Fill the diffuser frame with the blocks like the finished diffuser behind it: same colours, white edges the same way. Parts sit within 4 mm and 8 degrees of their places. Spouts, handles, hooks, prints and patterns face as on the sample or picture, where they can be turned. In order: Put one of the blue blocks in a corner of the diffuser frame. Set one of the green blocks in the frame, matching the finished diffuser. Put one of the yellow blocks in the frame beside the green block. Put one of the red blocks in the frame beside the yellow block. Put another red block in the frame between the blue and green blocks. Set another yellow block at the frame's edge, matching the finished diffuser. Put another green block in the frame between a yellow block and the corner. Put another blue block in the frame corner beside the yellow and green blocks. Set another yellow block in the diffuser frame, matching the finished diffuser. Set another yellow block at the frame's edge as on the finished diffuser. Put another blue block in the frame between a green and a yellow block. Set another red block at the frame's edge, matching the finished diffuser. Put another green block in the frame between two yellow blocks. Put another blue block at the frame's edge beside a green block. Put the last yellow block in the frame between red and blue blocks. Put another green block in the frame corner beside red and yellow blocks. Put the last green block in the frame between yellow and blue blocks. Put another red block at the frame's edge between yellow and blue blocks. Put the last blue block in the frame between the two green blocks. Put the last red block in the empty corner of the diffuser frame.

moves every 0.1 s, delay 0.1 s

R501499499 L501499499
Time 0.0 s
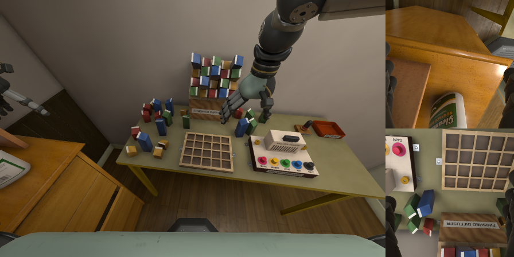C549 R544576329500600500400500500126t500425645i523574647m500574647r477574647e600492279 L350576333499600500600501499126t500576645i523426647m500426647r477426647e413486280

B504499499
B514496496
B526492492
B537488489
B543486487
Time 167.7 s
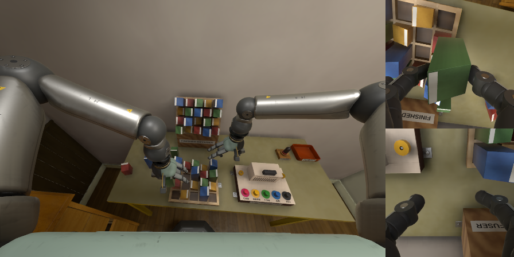C549 R547651333501600500400501501060t500460645i523602629m500538646r477602629e606546305 L474643299500600501400500499034t500527644i523420645m500475646r477423645e411538313

L504542490500504500500
L501545496
L499539499
L499526499
L499513498
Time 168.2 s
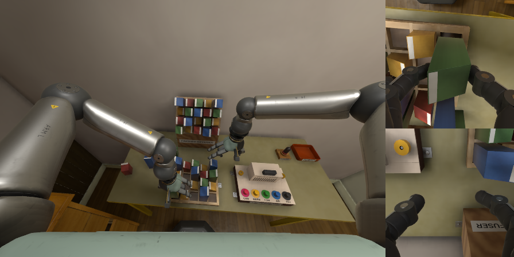C549 R547651333501600500400501501060t500460645i523602629m500538646r477602629e606546305 L477665294500600500400500507034t500527644i523420645m500475646r477423645e417556316

L500504498
L500500499
hold
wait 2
L499500500
L499501500501500501500
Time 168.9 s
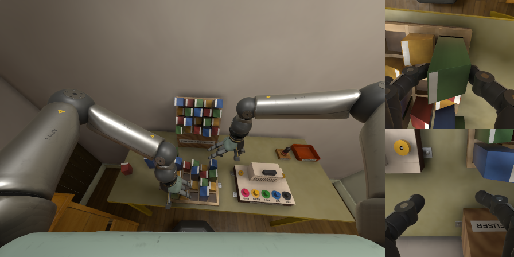C549 R547651333501600500400501501060t500460645i523602629m500538646r477602629e606546305 L477668294500600500400500507034t500527644i523420645m500475646r477423645e417559316

L499505500
L499508499
L499509499
L500507499
L500504499
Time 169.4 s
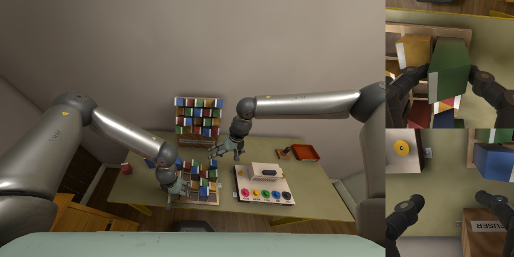C549 R547651333501600500400501501060t500460645i523602629m500538646r477602629e606546305 L476672295499600501400499507034t500527644i523420645m500475646r477423645e418561316

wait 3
L499500499t500488497m500518495
Lt500499500m500501500
Lt500501500m500499500
L500499499
Lt500501500
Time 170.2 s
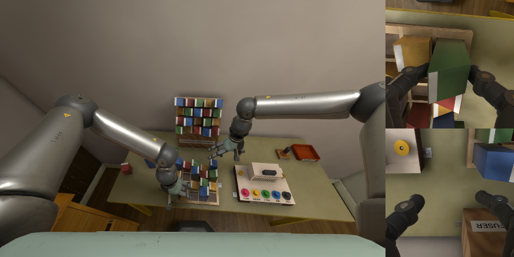C549 R547651333501600500400501501060t500460645i523602629m500538646r477602629e606546305 L476673295499600501400499507038t500528645i523420645m500473646r477423645e418562316

Lt500501500m500500499
L500498499t500505500i500499499m500496500r500498499
L500495499t500510500i500488493m500490500r500488494
L499491499t500512500i500486492m500489501r500483491
R499499499 L499484499t500508500i500484490m500492500
R495499498501500500500 L499470499i500487491r500487491
